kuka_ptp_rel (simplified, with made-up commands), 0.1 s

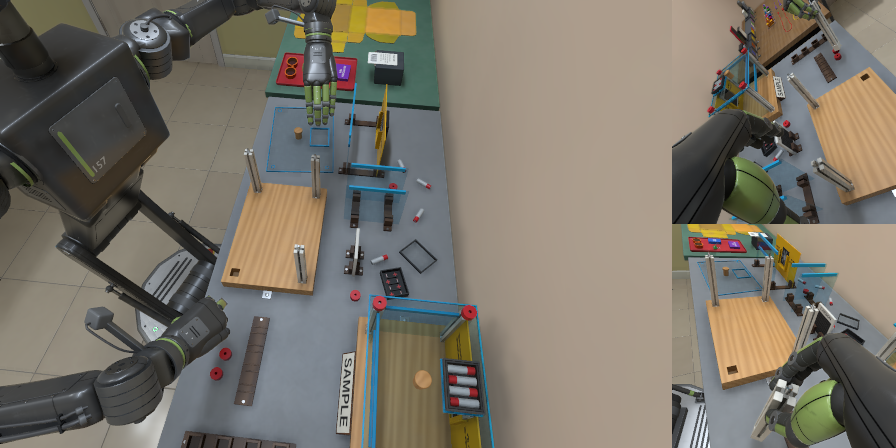R joints 59 60 -56 98 119 -77 -29, 402 -203 225, -39 23 -89, 39 92 6, 16, tips 15 29 124, 24 60 126, 7 61 125, -10 42 56, -22 42 51. L joints 71 86 -56 108 122 -73 -44, 390 333 315, 4 -7 -100, -42 90 -8, 96, tips 15 12 123, 21 -106 124, 4 -106 125, -13 -107 122, -28 -104 102. Torso joints 452. Base. Camera 711 -321 892, -20 52 -83, 92 39 3

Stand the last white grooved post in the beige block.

R: PTP_REL {A1 0.74, A2 -3.02, A3 -0.70, A4 -0.74, A5 0.31, A6 -1.65, A7 -0.88}
R: GRIP(1.8)
